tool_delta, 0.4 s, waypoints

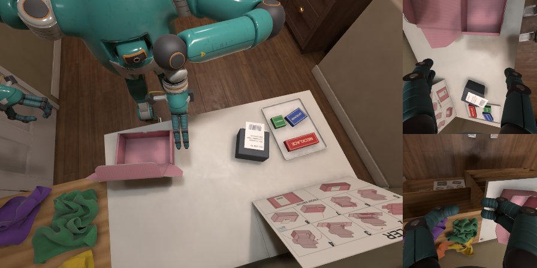R -562 571 282, 24 96 -11, 94 -20 28, 36, tips 0 -27 130, 12 26 130, -12 26 131. L -59 516 229, 2 96 -27, -6 27 96, 126, tips 0 75 146, 12 -74 147, -12 -74 147. Base. Camera 751, 0 93 36, 100 0 0

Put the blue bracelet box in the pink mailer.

R500501500500500500499t500500500i500500500m500500500 L499500500500500500499t500500500i500500500m500500500 B500557500
